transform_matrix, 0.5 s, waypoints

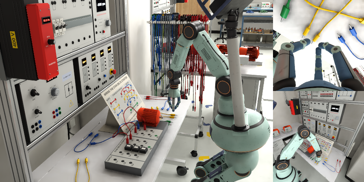R 324 -183 58, 0 0 -100, 18 -98 0, 19, tips 0 -34 147, 7 4 147, -8 5 147. Base. Camera -65 1580 881, 33 -87 -36, -94 -34 -3
matrix: 0.984 0.179 0.002 0.324 0.179 -0.984 -0.002 -0.183 0.002 0.002 -1.000 0.058; gripper: 0.019; thumb: 0.000 -0.034 0.147; index: 0.007 0.004 0.147; middle: -0.008 0.005 0.147
base: 0.000 0.000 0.000

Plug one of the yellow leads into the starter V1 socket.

matrix: 0.981 0.193 0.002 0.312 0.193 -0.981 -0.001 -0.190 0.002 0.001 -1.000 0.016; thumb: 0.000 -0.034 0.146; middle: -0.009 0.004 0.146
